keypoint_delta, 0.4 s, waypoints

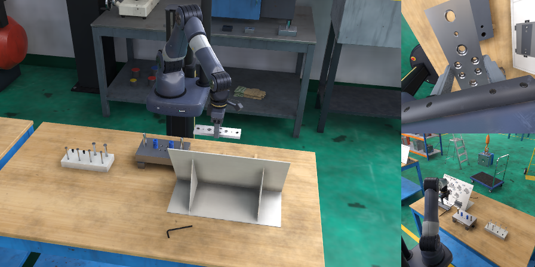R 88 984 1476, 0 100 0, -16 0 -99, 56. Base. Camera 1969, 1 56 83, 100 -2 0

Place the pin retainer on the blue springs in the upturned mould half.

R338500477497500491500500510
